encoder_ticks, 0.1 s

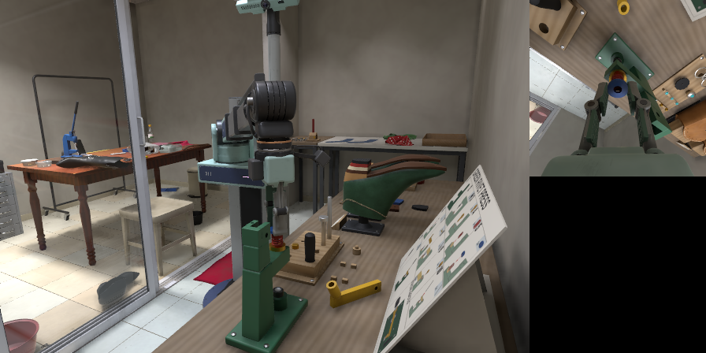R joints -38 98 238 238 0 -97 83, 784 570 190, 1 1 -100, 71 70 1, 29. Torso joints 597. Base. Camera 1337 843 420, -86 -46 -22, -46 89 -3
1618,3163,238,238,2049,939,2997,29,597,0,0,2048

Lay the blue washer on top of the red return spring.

1617,3163,238,238,2048,938,2997,0,597,0,0,2048
